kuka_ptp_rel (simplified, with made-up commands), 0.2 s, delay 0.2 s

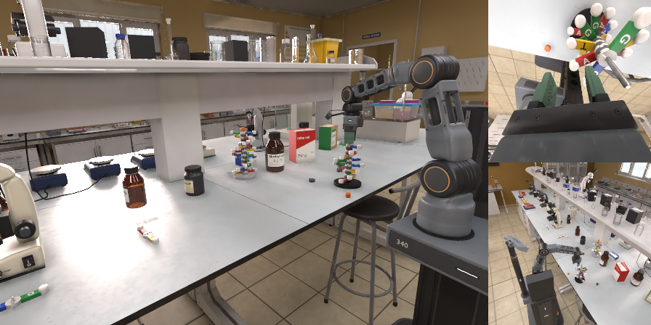R joints 100 10 97 1 71 -42, -11 -421 1132, 0 -3 -100, -85 -53 1, 50. Torso joints 521. Base. Camera 972 378 1369, -48 -84 -26, -86 50 -5

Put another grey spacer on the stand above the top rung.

PTP_REL {A1 -5.36, A2 5.80, A3 -4.89, A4 -9.50, A5 3.61, A6 -5.85}
